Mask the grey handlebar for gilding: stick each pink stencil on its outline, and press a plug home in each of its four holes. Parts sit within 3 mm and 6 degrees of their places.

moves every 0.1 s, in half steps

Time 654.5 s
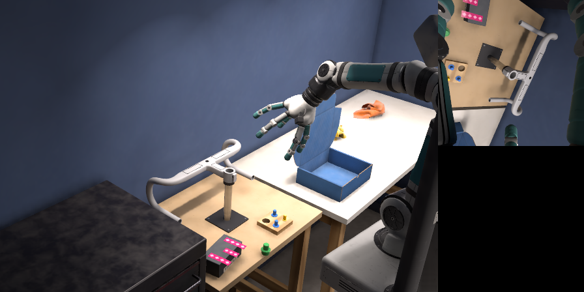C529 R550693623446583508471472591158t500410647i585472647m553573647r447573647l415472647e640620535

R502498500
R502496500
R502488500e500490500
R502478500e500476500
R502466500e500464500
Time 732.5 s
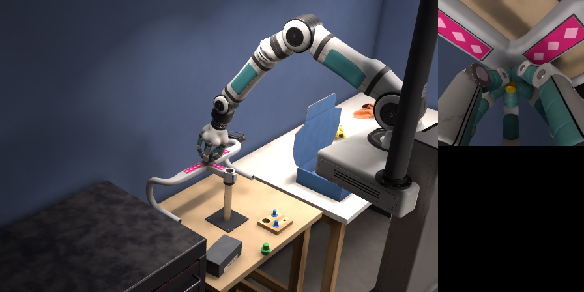C529 R498756698477596517419491442007t500491646i511497646m507510645r493510646l489498646e565620647

R500518500
R500508500
R500500500
R502494500
R502494500
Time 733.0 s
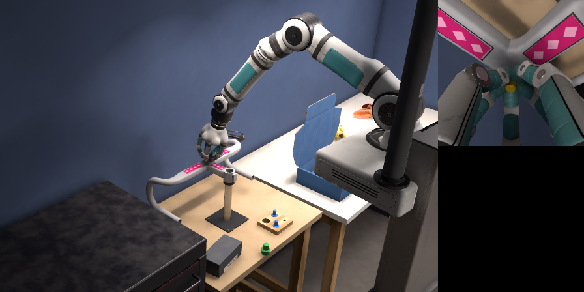C529 R498756698478596516419491442007t500490646i511497646m507510646r493510646l489497646e565619647

R502494500
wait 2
R502496500t500507496i490503494m494493495r506492495l509503495
R502498500t500501500i499500500m500499500r500499500l501500500
Rt500499500i501500500m500501500r499500500l499500500
Rr499500500
R502498500t500499499i500500499m500500499r500500499l500500499
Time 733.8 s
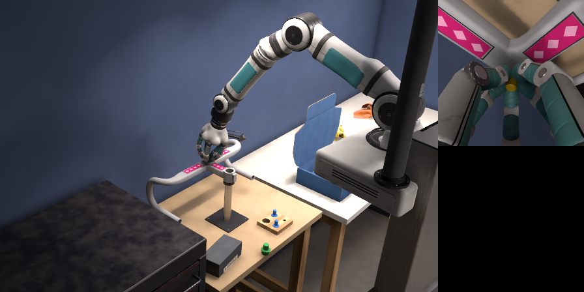C529 R498756698478596516419491442011t500488647i513496647m509511646r492512647l488497647e565619647

R502492499i500500499m500501499r499501499l499500499
R504484499t500495499i504499499m503504499r497504499l496499499
R505476497t500490499i508497499m505508500r495507500l493497500
R507472498t500491500m504506501r496506501
R507470498t500495500i504498500r498503501
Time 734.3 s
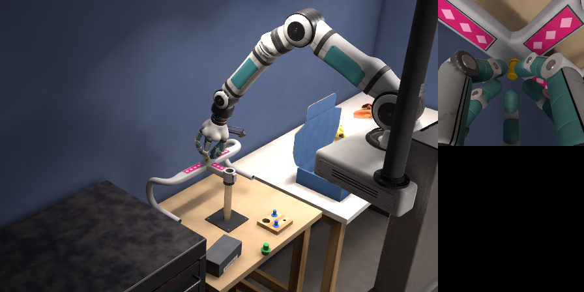C529 R498751698478596516419491442027t500479646i520494646m513518646r488518646l482494646e567615646

R507472498t500499501m500500501r500500501
R505478497
R502486499
hold
Ri500500501
hold
R504498501
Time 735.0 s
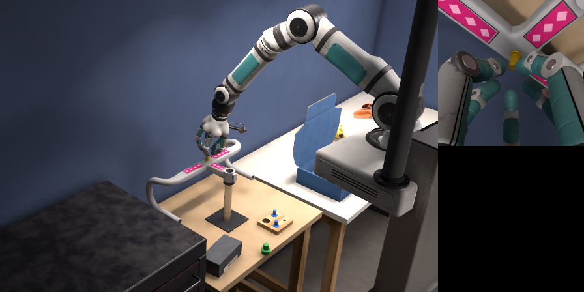C529 R498747697478596516419491442027t500479647i520493647m513517647r488517647l480494646e568612645

hold
hold
R504498499
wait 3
R517500481502498499500t500497500i503499500m502502500r498502500l496499500
R532502460502496499500t500495500i504499500m503504500r497504500l495498500
